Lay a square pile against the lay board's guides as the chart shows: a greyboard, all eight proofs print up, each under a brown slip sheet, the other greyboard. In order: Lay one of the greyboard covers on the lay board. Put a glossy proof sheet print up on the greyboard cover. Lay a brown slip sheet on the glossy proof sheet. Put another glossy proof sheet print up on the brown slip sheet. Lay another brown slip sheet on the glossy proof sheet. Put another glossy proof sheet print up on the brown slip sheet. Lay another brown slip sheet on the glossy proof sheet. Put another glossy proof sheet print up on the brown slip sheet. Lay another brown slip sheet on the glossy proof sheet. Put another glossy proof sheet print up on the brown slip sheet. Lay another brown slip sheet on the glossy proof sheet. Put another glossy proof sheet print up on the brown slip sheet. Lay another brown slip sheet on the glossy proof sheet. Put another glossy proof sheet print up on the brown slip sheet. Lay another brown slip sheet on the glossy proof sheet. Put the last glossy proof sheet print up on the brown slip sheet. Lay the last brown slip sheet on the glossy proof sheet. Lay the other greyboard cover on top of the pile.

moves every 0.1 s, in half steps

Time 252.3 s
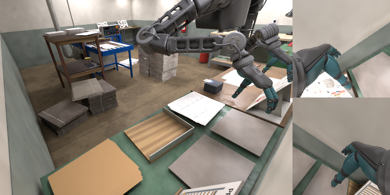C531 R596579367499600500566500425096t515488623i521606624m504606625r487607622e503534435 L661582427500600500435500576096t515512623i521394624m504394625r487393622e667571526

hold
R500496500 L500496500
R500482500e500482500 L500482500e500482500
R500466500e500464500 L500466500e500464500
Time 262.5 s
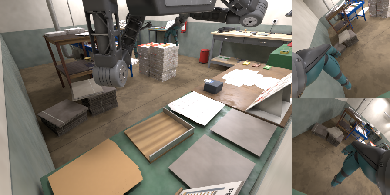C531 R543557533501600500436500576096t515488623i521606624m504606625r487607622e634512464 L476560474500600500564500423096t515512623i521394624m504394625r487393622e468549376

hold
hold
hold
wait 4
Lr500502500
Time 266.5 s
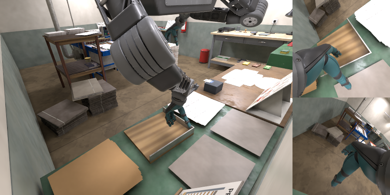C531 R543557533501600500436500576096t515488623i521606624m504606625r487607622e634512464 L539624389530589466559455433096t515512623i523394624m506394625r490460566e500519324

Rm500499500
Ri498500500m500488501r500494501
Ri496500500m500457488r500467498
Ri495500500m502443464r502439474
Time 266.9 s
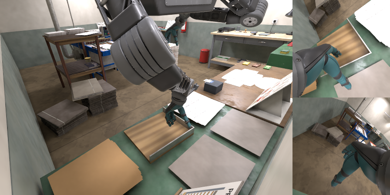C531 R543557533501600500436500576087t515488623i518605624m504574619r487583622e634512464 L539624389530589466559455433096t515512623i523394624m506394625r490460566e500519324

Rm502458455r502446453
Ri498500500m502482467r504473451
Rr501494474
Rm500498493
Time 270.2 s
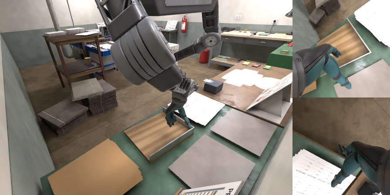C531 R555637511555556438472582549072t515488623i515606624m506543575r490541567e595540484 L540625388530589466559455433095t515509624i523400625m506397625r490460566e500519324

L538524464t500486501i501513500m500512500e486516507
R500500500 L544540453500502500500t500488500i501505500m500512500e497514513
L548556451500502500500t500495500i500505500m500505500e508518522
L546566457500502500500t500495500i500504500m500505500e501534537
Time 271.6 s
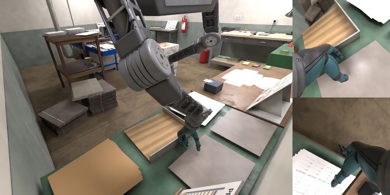C531 R555637511555556438472582549072t515488623i515606624m506543575r490541567e595540484 L553648375529589465557454432060t515491624i524416625m506416625r490460566e500531337

L500514500t500494500i500506500m501506500
L502526501t500496500i500502500m500502500
L502528504t501485499i500507500m500507499r500500498
L502524501t500496500m500505500r501500500
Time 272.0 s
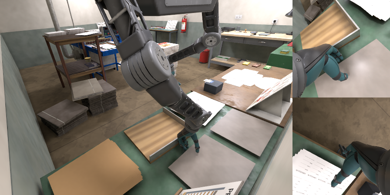C531 R555637511555556438472582549072t515488623i515606624m506543575r490541567e595540484 L554652375529589465557454432049t515484624i524420625m506420625r490460566e501533341

L500516497492500494500t500497500i500505500m500505500r501500500
L504508495485500487500t499500500i500501500m500501500r500500501
L507500495480500483500t501485497i499507499m500506498r499500498
L506498492480500483500t502473493i499512497m500512496r500500497
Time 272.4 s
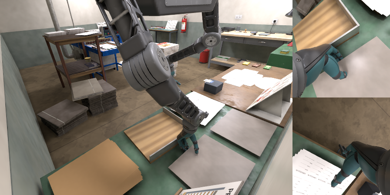C531 R555637511555556438472582549072t515488623i515606624m506543575r490541567e595540484 L554654374537581455552442438030t516473623i523428625m506428624r490460565e501534342

L508498491480500483500t502475493i499513498m500512497r500500497
L506500492480500483500t499512503i501496501m500496502r500500502
L509498492481500482500t498522506i501490503
L509498492483500483500t499521505i502489502
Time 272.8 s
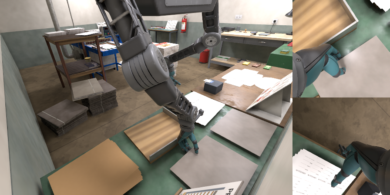C531 R555637511555556438472582549072t515488623i515606624m506543575r490541567e595540484 L556653372546569445544428447033t515476624i524427626m506429624r490460566e500535344

L505500494488500490500t500508501i501497500
Lt500502500i500501500m500497501
L501502496
Lm501496502
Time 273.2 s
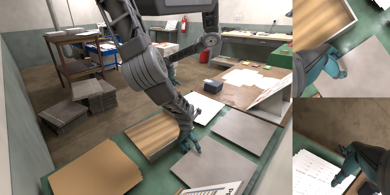C531 R555638511555556438472582549072t515488623i515606624m506543575r490541567e595540484 L557653372548566442542425449038t515480625i524426626m506429625r490460566e500535344

L501502496t500494500i500507500m500502501
L501500496498500499500m500504501
L502496494497500497500t500494500i500502499m500505500
L503490497497500497500t500495500m500506500
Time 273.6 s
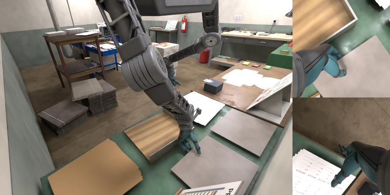C531 R555637511555556438472582549072t515488623i515606624m506543575r490541567e595540484 L557652371549565441542424450027t515474625i524431625m506433626r490460566e500535344

L501486498497500497500t500495500m500506500
L500484500494500495500t500495500m500503500
L500484500492500494500t500495500m500500499
L500482503491500492500t500495500i500499500
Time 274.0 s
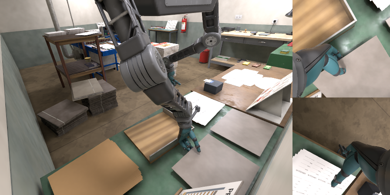C531 R555637511555556438472582549072t515488623i515606624m506543575r490541567e595540484 L557649371551560439539420454020t515468625i524430625m506435626r490460566e499535343

L499482502489500491500t500495499
L497482503489500491500t500495500
L497484503489500491500e487504500
L499484502489500491500t500497500i500499500
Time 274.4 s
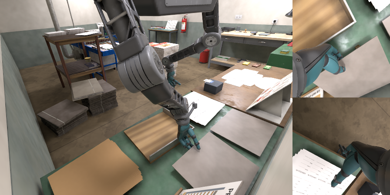C531 R555637511555556438472582549072t515488623i515606624m506543575r490541567e595540484 L557645371555552434533415460016t516462625i524429625m506434625r490460566e498535342

L499486502491500492500t499496500
L502488501492500491500t499496500
L499490502492500491500t500496500
L497492503492500494500t501498499i499501500m500502499
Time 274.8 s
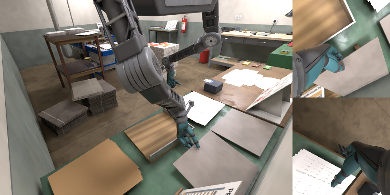C531 R555637511555556438472582549072t515488623i515606624m506543575r490541567e595540484 L557642371558544431528410466012t515458625i524428625m506434625r490460566e496536343

L499496502494500495500t501493496i499505499m500505498r500500498
L500498503495500496500t502486494i499508499m500509497r500500497
L499498502t502484492i499509498m500509496r500500497
Lt501489495r500500497
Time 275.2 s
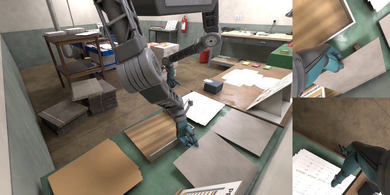C531 R555637511555556438472582549072t515488623i515606624m506543575r490541567e595540484 L557642372559541430526409468000t516450621i523436624m507437624r490460563e496536344

Lt501490495i500504499m499510496r500500497
Lr500500497
Lr500499497
Rt500505501i500495501 L500498500r500499497
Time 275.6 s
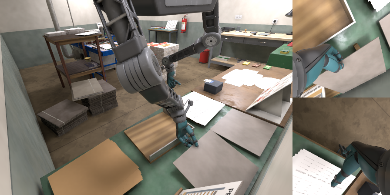C531 R555637511555556438472582549071t515488623i515605624m506543575r490541567e595540484 L557642371558541430526409468000t516450621i523437624m506438624r490459559e496536344

R503504500t500512502i500489502 L503488497r500499497
R504508498499502502500t500514501i500487501 L505474494r500499498
R505512497500504503500t500512500i500487500 L509456489502500501500
R505512497502504501500t500510500i500489500 L511440486503500503500
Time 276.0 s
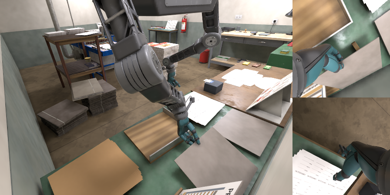C531 R556639511553557437472582550047t515504625i515588625m506543575r490541567e595540484 L558634370558542431527409467000t516451621i523437624m506438624r490458557e496534339

R508510496t500512500i500488500 L516426477502502504500r500499499
R505510497500502500500t500513500i500488500 L519414474502500504500
R507510498500502500500t500510500i500488500 L523404472503500503500
R505510497500502500500t500509500i500488500 L520398475503500503500
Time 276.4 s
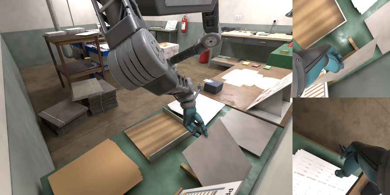C531 R557642510552557436473582550024t515519625i516572626m506543575r490541567e595540483 L562612364557546432530411464000t516452622i523437624m506438624r490457556e497521324

R505510497500502500500t500508500i500490500 L508396491e479468459
R505510497500502500500t500510500i500495500 L495396506e465486474
R504510498500502500500t500503499i500495499m500500499r500500499 L477412522498502499500t500487494m500508497
R504510498t501514496i502484495m500500498r500500497 L465432536498504499500
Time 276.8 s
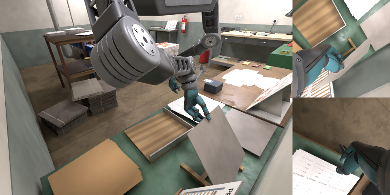C531 R558644509551556435473582551012t515527624i516564625m506543574r490541566e595540483 L559595367556547432530412464000t517453622i523436624m506438624r490457556e492519320

R504510498t500504499i500496499m500501500r500500499 L447452555498504499500
R503510497502502501500t501511498i501492498m500501498r500500499 L430468569498506499500
R504510495t499496502i498508503m500500501r500500502 L423480574498506499500
R505510494500500500500 L423490574498506499500
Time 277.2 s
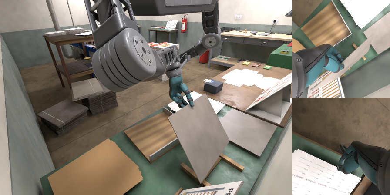C531 R559646509551557435474582551006t515531624i515562625m506543574r490541566e594541482 L542589384554547430528411463000t517453622i523436624m507438624r490457556e490526326

R504510495 L421496574
R504512495 L419498576500504500500
R504512495 L422498576500504500500
R504510495 L422500576e479546560
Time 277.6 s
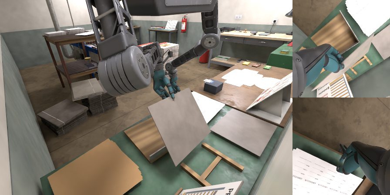C531 R560648508551557435473582551009t515529624i515564626m506543574r490541566e593541482 L527589398552547429528412462000t517453622i523436624m507438624r490457556e488533334

R503510497 L422504576500504500500e476546563
R503510497 L421506574e474542566
R504510495 L425510573500502500500e451542569
R504510495 L427512570e444536568
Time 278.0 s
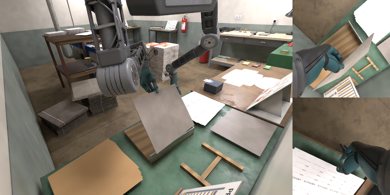C531 R561651507551557435474582551009t515529624i515564626m506543574r490541566e592542482 L510591414550547428527412461000t517453622i523436624m507438624r490457556e481542348

R501510496 L435512560500502500500e440528560
R503508497 L448510550e449518549
R503506497 L462510536
L477506522
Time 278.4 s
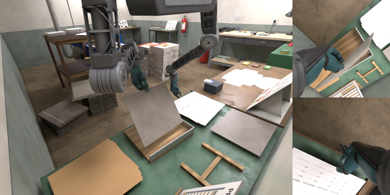C531 R561652506551557435473582551009t515529624i515564626m506543574r490541566e592542481 L499593423550547427527412461001t517453622i523436624m507438624r490457556e471547359

L490504510t499486494
L495502503502500501500
L499500502
hold
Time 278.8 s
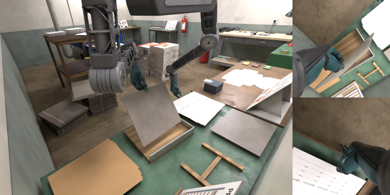C531 R561652506551557435473582551009t515529624i515564626m506543574r490541566e592542481 L498594424550548428528412461000t516453622i523436624m507438624r490457556e470547360

hold
R491500492t500502500i500498500 L504512501501508496500t499485493m499509497
R478502482 L510526500503516490500
R462502471i500499500 L514542501503520490500
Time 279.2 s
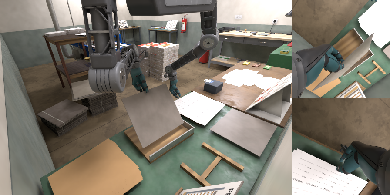C531 R558652504551557435474582551007t515531624i515562626m506543574r490541566e591542480 L500598424546547425521412457000t516452622i523436624m506438625r490457556e469547361

R449502461 L520552501505518491500
R438502449 L519550502
R432500441 L513548503501502498500
R436500442 L501550514e480504525
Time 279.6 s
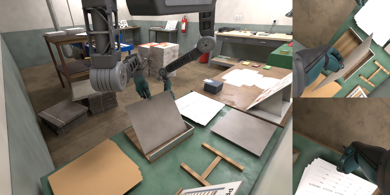C531 R545653492551557435473582551007t515531624i515562626m506543574r490541566e586545476 L503609425542547423515412455000t516452622i523436624m506438625r490457556e469548363

R450500451 L490554528e465506539
R464500465 L472564544501498506500e459506557
R479500475 L468572551501496506500e469504565
R492500488 L466582550502496507500
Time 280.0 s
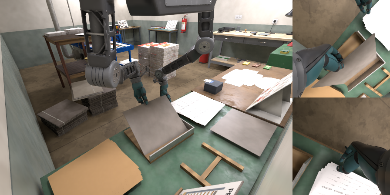C531 R538653485551557435473582551007t515531624i515562626m506543574r490541566e583547472 L497624434542548423518413455000t515451622i523436624m506438625r490457556e462549375

R497500495 L474586541502496507500i500505499m500510496
L483582527503496505500
L488576518505496507500
L492570509505496507500
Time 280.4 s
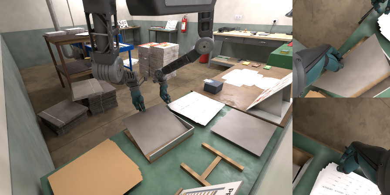C531 R538653485551557435473582551007t515531624i515562626m506543574r490541566e582547472 L493641439542551425523414454000t515450621i523436624m506438625r490457556e463549387

L496564507505498507500
L499550504t501489495i499505499m499512495
L501534506505498504500
L500518503503498503500
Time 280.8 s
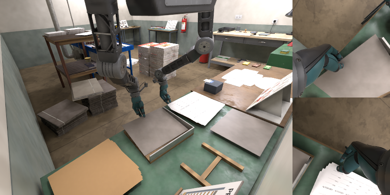C531 R538653485551557435473582551007t515531624i515562626m506543574r490541566e582547472 L493651440541554426526416453000t515450621i523436625m506438626r490457556e466548394

L502506501
hold
hold
R504500493t500505500i501494500 L506500492506500505500t502491497i499504499m500509496
R507500488 L510502485511500506500t501497499i500501500m500503499
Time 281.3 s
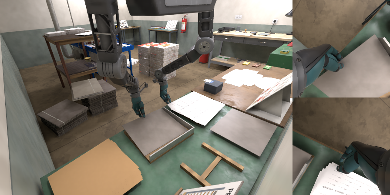C531 R538653485551557435473582551005t515532625i516561626m506543574r490541566e583547472 L493652440540556428527417451000t515450621i523436625m506437626r490457556e466548392

R507500488t500505500i501493500 L511508483512500507500t500501500i500499500m500499500
Rt500505500i500493500 L506514492514500509500t500504500i500497500m500497500
Rt500505500i500494499 L499510502515500507500t500506500i500496500m500496499
Rt500505500i501494499 L495508503515500507500t500524502i501483501m500487500r500502504
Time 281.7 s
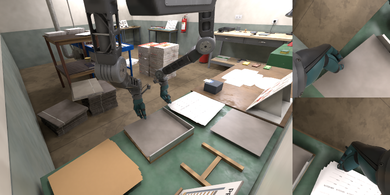C531 R539653483551557435473582551000t515538625i516553626m506543574r490541566e584546471 L494653438537565433531424443002t514454622i522437624m506436625r490457556e466549386

Rt500506500i501494499 L487504513515500510500t501529502i501479501m500485500r500501505
Rt500508499 L480502525515500510500t501525501i502474502m500493500r500501505
R499496502i501494498 L482496524513500506500t500508501i501495500m500503500r500501506
R500492500t500508497i501494498m500500499r500500499 L487494515509500505500t500499501i500503501r500501505
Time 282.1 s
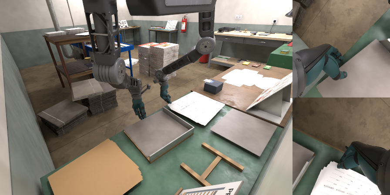C531 R539652483551557435473582551000t515539626i517552626m506543574r490541566e584546471 L491654443533574441535432435046t515482624i524417625m506425625r490459562e465549383

R500484500t500510496i501492497m500500497r500500497 L494496508t500496501i500507500
R502474501t500511496i501491497 Lt500497500i500509500r500500502
R503464500t500512497m500500497r500500497 L499500502i500508500
R504458498m500500497r500500497 Li500505500
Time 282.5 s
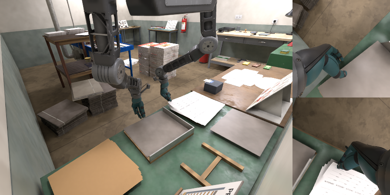C531 R539647483550557435473582551000t515538626i517549625m506543571r490541563e588545471 L490653444532575442536434434035t515478625i524427626m506428626r490460566e465549383

R505458494m500500497
R503462497m500500497r500500497
R496476505r500501498
R491488511m500501498r500501498
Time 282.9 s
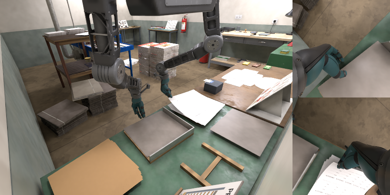C531 R539639483551557435473582551000t515539626i517549625m506543567r490541560e592544470 L490653444532575442536434434034t515477624i524429625m506428626r490460566e465549383

R489496514
R491498511
R495500506
hold
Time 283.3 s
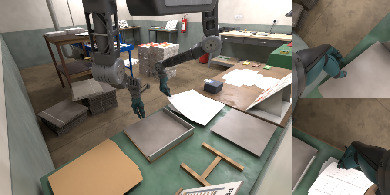C531 R538639485551557435473582551000t515539626i517550625m506544566r490542559e591544471 L490653444532575442536434434034t515477624i524429625m506428626r490460566e465549383

hold
hold
hold
R499512502t500511497 L489492494502496501500
R497528503t500506498i500499499m500499502r500500502 L476482485503494503500
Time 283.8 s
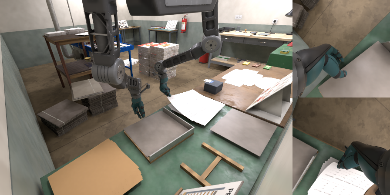C531 R538640485551557435474582551000t515539626i517550625m506544566r490542559e590545471 L489653444532575443537434434034t515477624i524429625m506428626r490460566e464549382

R493550505t500498498i499507500m500500505r500499505 L457470470503490503500
R498562512t500494498i498514501m500500506r500499506 L446464458506486502500e460490426
R522552526t501494498m500500506r500499505 L435474441507488504500e454484418
R551532542i499507500m500500502 L432488428507494504500
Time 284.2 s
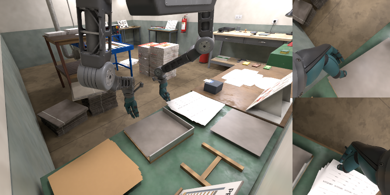C531 R538651488551556435473582551003t515534624i515561626m506544573r490540565e583546474 L478646435535579449544438435034t515477624i524429625m506428626r490460566e457547367

R574514555t500498500i500501499m500500501 L441498415507498504500
R581504556i500499500 L450500407508500506500
R576500550 L462504396508500506500
R565500541 L476506394506500505500
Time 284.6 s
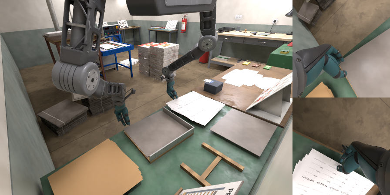C531 R555653500551557435474582551006t515532624i515562626m506544574r490540566e589543478 L467646415532583454547444432034t515477624i524429625m506428626r490460566e450540348

R545500530 L497508399505500504500
R532500518 L519510407
R518500510 L540518411
L548522423e520484467
